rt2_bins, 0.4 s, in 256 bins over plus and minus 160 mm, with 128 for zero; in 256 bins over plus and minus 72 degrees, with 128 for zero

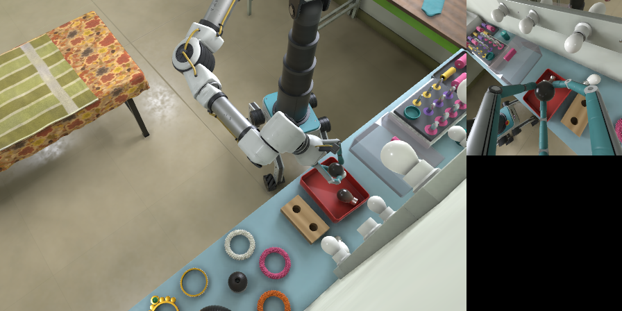R 613 -188 215, 17 58 -80, 43 -77 -47, 39, tips 0 -25 199, 25 12 199, -23 11 198. Base. Camera 973 -588 1194, -46 12 -88, 32 95 -4

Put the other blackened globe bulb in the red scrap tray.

0 117 151 69 121 155 126 220 128 128 128 128 128 128 128 128 128 128 128 128
